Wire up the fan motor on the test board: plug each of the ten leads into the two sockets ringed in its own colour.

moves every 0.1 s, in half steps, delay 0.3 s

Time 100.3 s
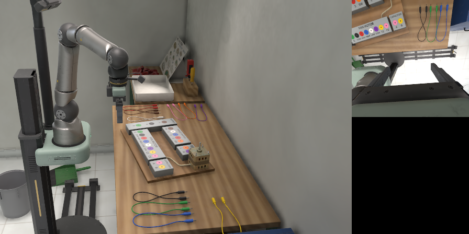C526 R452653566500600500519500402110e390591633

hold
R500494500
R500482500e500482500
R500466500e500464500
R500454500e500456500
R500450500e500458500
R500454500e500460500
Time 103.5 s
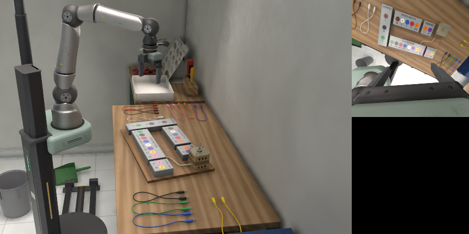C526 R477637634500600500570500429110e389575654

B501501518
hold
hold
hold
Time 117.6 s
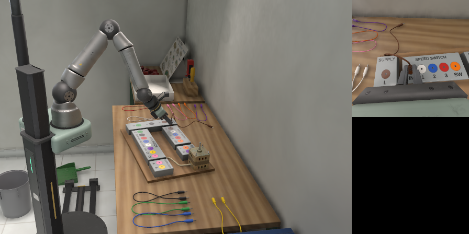C526 R503716681560577524536500407011e423597692

R500510500
hold
hold
hold
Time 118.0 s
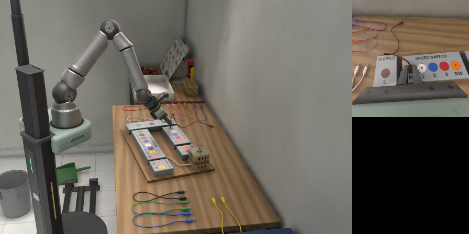C526 R503717681560577524536500407011e423597692

hold
R498512498
R498520498
R500524498
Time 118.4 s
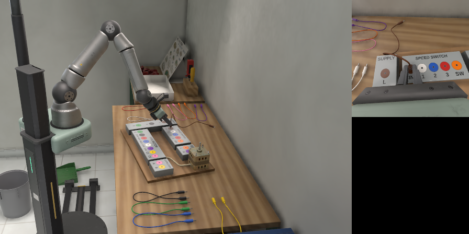C526 R503717681560576524536501407011e424598693

R498526498498500502500
R498524500
hold
hold
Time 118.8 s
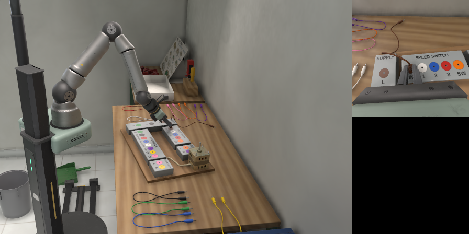C526 R503720681561576525537501407011e426600694

R498508498
R498500498
R498498498
hold
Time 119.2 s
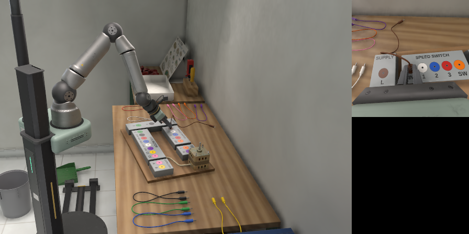C526 R503720681561575524537500407011e426601695

hold
R498498498500500500512
R498500498e501496492
hold
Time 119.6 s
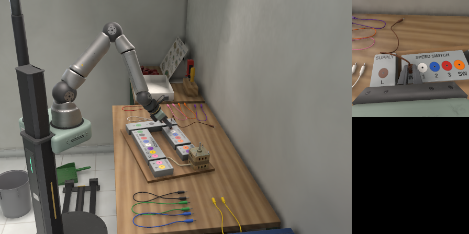C526 R503720681560576524537500407011e425600695

R498498500
R492490499
R485476495
R481454493
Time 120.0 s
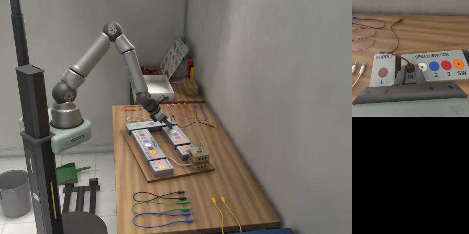C526 R503720681560576524537500407023e426600694

R477430490
R477408490
R479394492
R489400496
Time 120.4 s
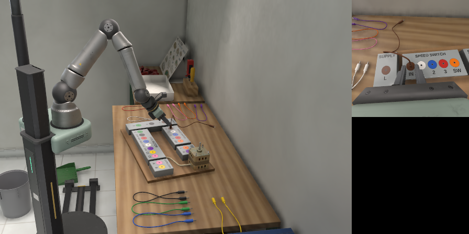C526 R501716680560576524537500407023e421595691

R494414497
R498438500
R498462500
R500484500
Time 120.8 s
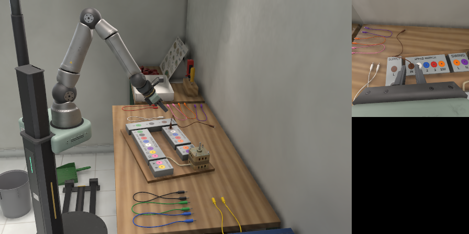C526 R496693678560576524537500407023e402580675

hold
hold
hold
B502502500
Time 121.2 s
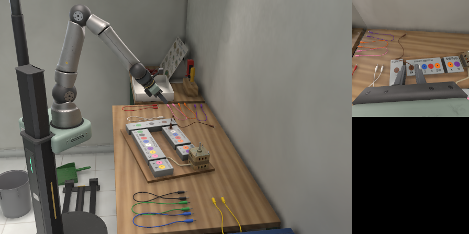C526 R495683678560576524537500407023e394577669

B507509500
B515518500
R499498504 B523526500
B530534500
B535540499
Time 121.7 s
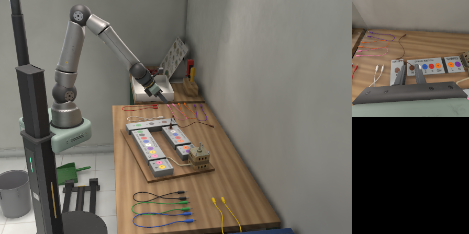C526 R495683679560576524537500407023e393577670

B539545499
B541547500
B541547500
B540546500
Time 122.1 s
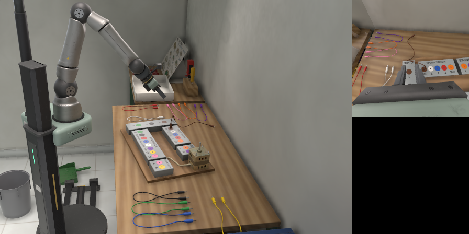C526 R492683698560576524537500407023e390577689

B538543500
B534539500
B528533499
B521524499
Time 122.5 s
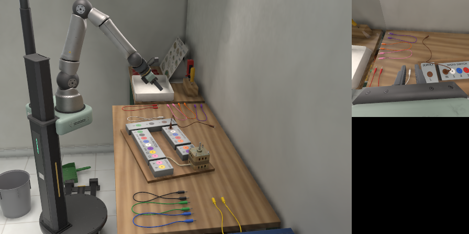C526 R487683726560576524537500407023e385577716

B514515500
B506507500
hold
hold
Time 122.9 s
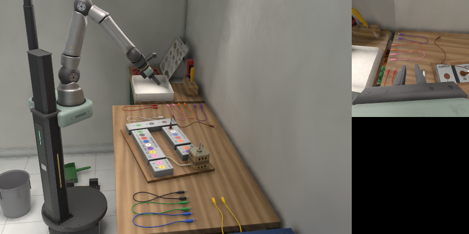C526 R483683744560576523536500407023e382577736

hold
hold
hold
hold
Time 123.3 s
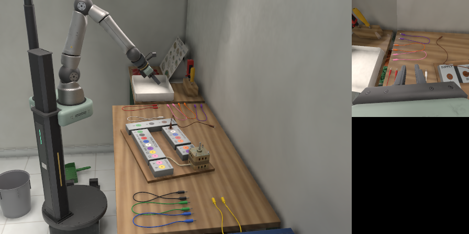C526 R483683747560576524536500407023e381577738

R513508498
R527518497
R546530494498500500500
R559536488494498499500
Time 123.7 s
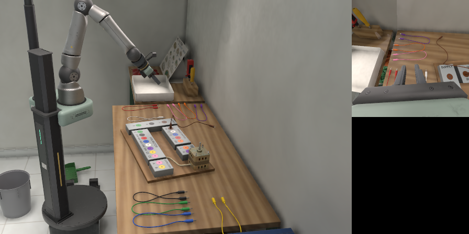C526 R483683747560576524537500407023e381577738

R565540479486492498500
R561536466474488496503
R543532453462482495500
R526530446450474497500
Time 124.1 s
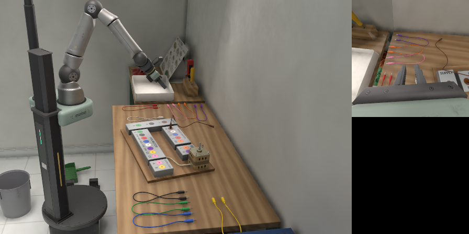C526 R494690745560577522538497408023e393582745

R520532445443470500500
R521536451439468501500
R530536458438468505500
R540536468439468510503e542560572
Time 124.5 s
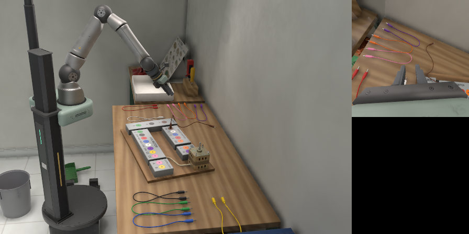C526 R503698734559580507552468421026e404589751

R552536479439466512500e545588601
R560532484440468516500
R563528489442468520500
R565528489441468522500
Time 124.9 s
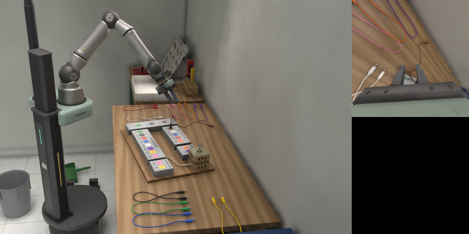C526 R511706726556581483571443459029e412598761

R563528487443470526500
R563528489444472531503
R563526489447472533500e540628515
R561526488449474534500e542614493
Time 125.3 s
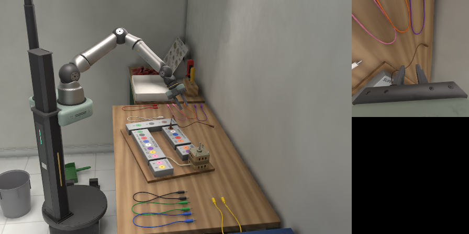C526 R525712723550577461585448505029e422625783

R553524489458478531500e538592478
R542520491467482529500e533572471
R532512493476488520500
R521506498486492512500
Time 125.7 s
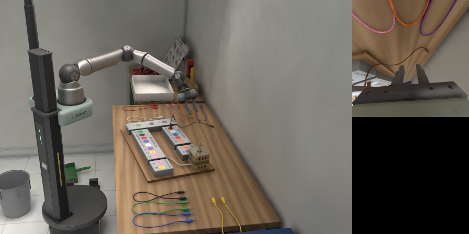C526 R538718721541569440590480538032e431653787

R508502499
R502502498498498502500
hold
hold
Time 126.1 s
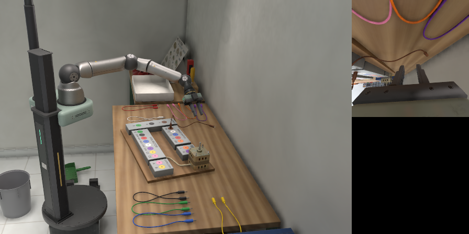C526 R544720719537564433588500547032e437665781

R512500502502496500500
R526502501502490500500
R547506498500482500500
R562510497500476500500
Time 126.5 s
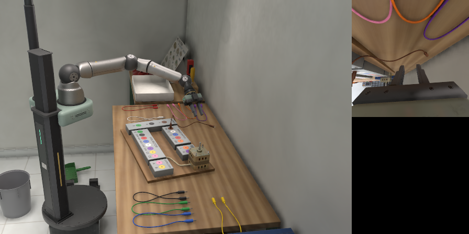C526 R545721719537564433588500548032e437665781

R562518495500478498500
R552524493500482498500
R536534492500488500500
R522542488500494500500
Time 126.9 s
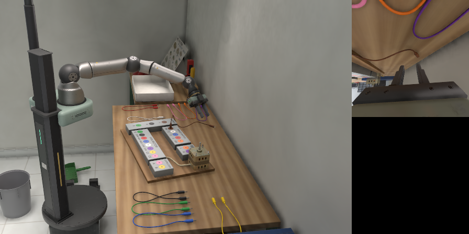C526 R554722719544565438581500559032e441666774

R514542488
R510534492
R505522493
R503512496
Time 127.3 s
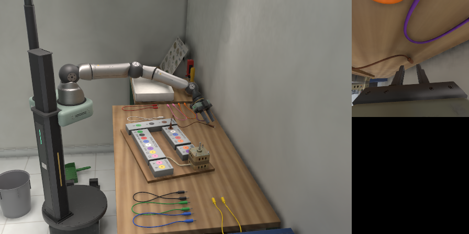C526 R563730717550564442575500566032e446671765

R502506498
hold
hold
R500502498500500500468
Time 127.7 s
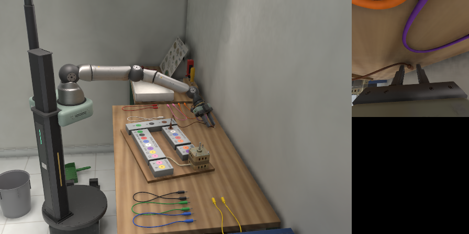C526 R564735716550564442575500566032e447676761

hold
hold
hold
hold
hold
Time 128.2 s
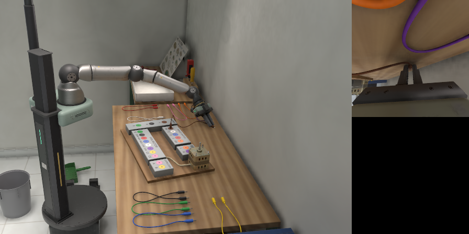C526 R564735716551564442575500566011e447676761

R500490498
R498476498502500500500
R492460499507504495500e492466521
R486448500514508490500e486454532
R478438498523512486500
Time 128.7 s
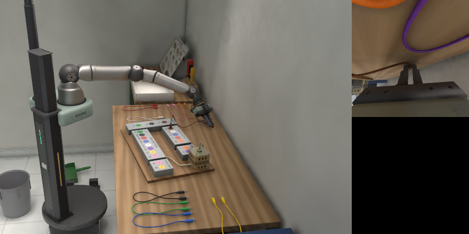C526 R564735716551564442575500566011e447675761

R469432493532516481500
R457436490541522477500
R451442489547528474500
R447446489551530474500
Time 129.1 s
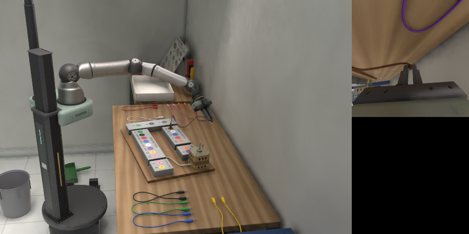C526 R562725715552566446577491563011e445664767

R447446491553530477500e466382476
R447444489554532479500e464388463
R449444489556532483500e462394453
R447446489555532485500e461402446
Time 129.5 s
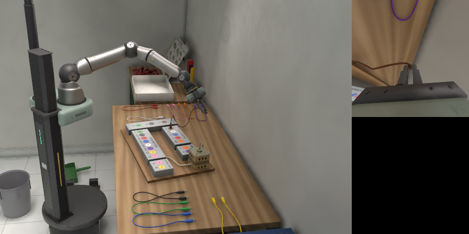C526 R551710713557572460582454535011e438638769

R447448489555532487500e457414446
R445456488557534490500e459426446
R441468488558534494500e458434448
R435482487558534496500e463444447
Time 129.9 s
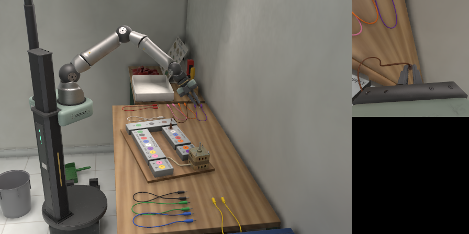C526 R539697710560577478577437491011e430614759

R433496486557532500500e466454449
R429508486557532502500e472464450
R428518483556534504500
R428528483552532507500
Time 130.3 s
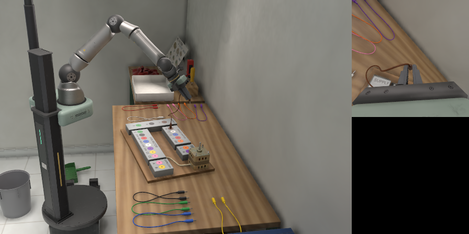C526 R526690708562579496564446445011e420599748

R430536484545526508500
R438548485535520506500
R444558484528516505500
R455562488515510505500
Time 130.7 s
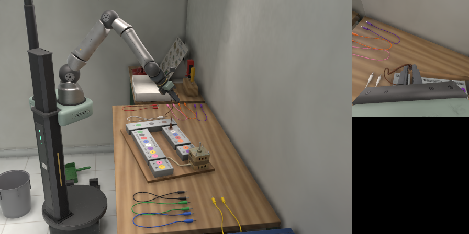C526 R510694704561578514547478415011e415593737

R469558491508504503500
R481544495
R489530496
R494514499
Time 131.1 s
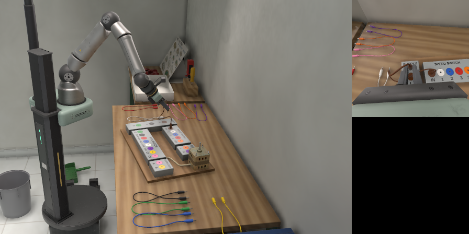C526 R497705701560576522536499407011e418594731

hold
hold
hold
hold
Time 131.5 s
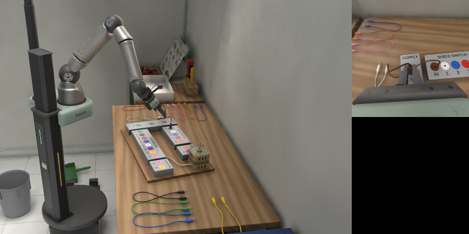C526 R495712700560576523536500407011e422598730

R498514498
R497526495
R498528498
R498522500
hold
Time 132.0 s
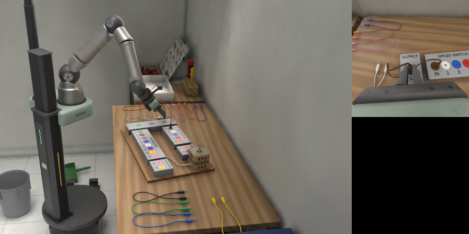C526 R494715700560577523536500407011e423598730

R500504500
hold
hold
R500512500
